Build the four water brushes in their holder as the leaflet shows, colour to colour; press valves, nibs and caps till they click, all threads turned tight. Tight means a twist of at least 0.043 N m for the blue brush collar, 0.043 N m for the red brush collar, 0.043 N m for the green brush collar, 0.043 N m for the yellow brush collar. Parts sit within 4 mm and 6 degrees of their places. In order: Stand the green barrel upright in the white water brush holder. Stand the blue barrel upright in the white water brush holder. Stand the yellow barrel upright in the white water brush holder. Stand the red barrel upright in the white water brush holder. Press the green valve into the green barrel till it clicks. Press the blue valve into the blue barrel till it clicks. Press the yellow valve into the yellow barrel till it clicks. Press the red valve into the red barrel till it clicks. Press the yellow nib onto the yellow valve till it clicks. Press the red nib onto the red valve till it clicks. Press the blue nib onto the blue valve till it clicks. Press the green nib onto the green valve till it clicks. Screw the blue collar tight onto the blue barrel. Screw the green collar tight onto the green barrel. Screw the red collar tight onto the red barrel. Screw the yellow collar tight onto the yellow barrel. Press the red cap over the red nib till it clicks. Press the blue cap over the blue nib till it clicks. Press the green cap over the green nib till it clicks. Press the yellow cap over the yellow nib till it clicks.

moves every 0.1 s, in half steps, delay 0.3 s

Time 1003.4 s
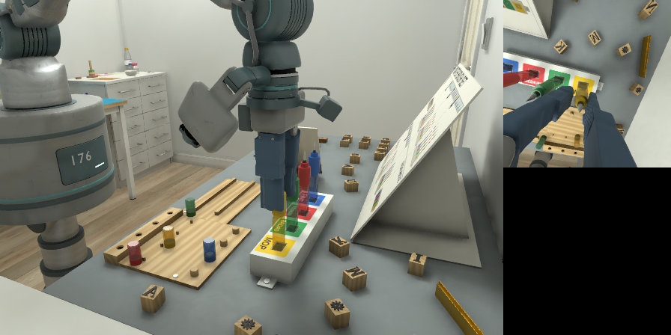C520 R508560365499600498455498411024e439456421

R481446503498472501500
R467480506499446503500
R451504508501420502500
R442510510501402502500
R437510509500392500500
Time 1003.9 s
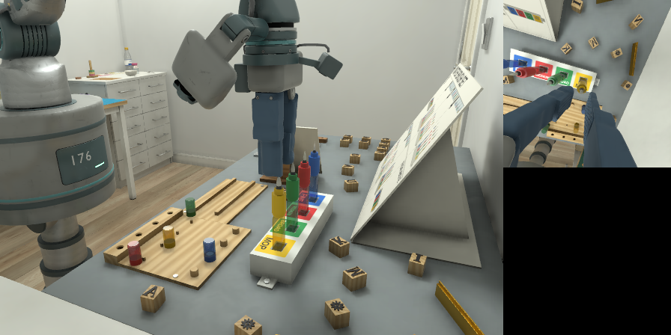C520 R506546365500600498467498406024e435447423

R436512512500388502500
R436512509500388502500
R438512511499388502500
R437510511500390503500
R437512511501390501500
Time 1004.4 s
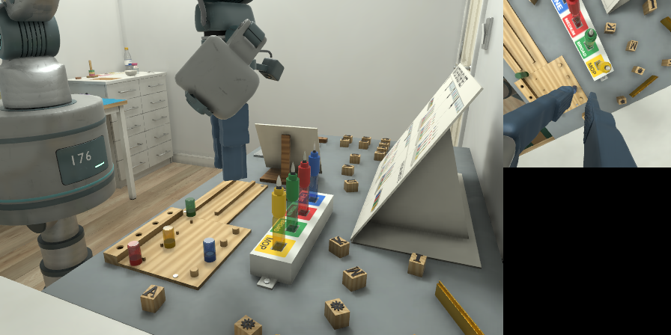C520 R491550366500600499553499415024e428437423

R437514512501390502500
R436512510500390500500
R437512509500390502500
R437512509500388502500
R438516509500388502500
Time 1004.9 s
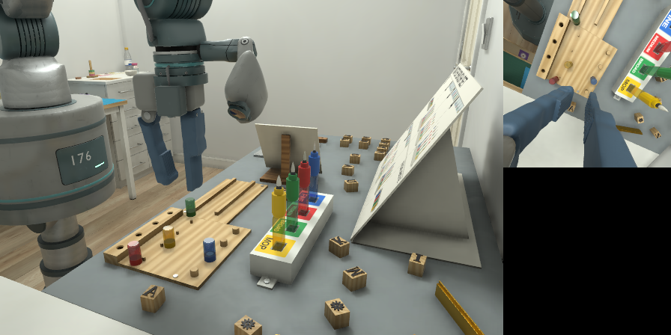C520 R477553368500600499599500487024e422431423

R439522511500394500500
R450546510502414501500
R464568508501436501500
R481566503501466502500
R492544502498488501500
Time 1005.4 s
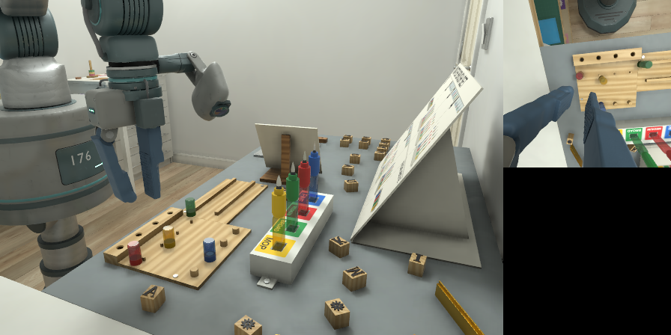C520 R460559371501600499560500580024e415427422

R499518503
hold
hold
hold
R499504503502500499500
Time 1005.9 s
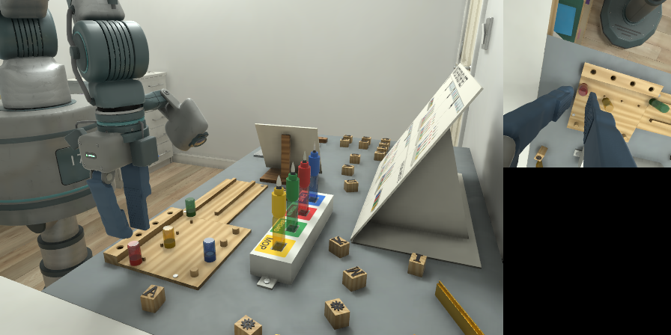C520 R456571371500600500542501591024e417432418

R499512503
R499524503
R499530503
R499534503
R498530501
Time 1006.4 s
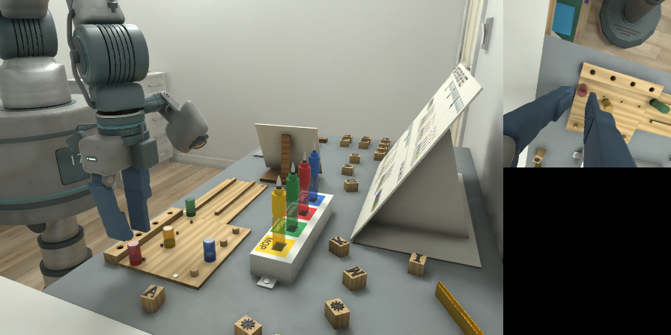C520 R456573371500600501542500591024e418434417

R498518501
R498508501
hold
hold
R499498503
